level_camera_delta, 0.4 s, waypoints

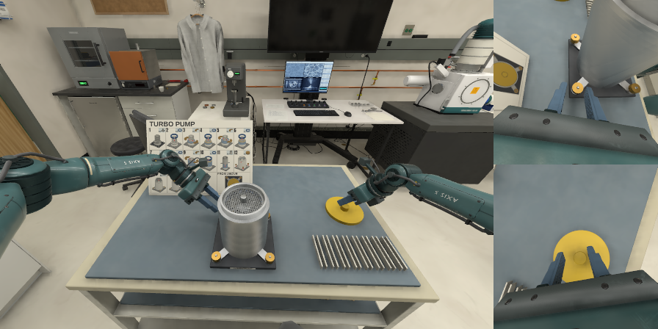R 354 479 479, -25 86 44, 87 0 49, 43. L -100 465 444, 69 71 -15, -23 1 -97, 34. Base. Head 11 34. Camera 550, 0 57 82, 100 0 0

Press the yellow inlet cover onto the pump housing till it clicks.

R506504502500500500500 L500500500 B500500500
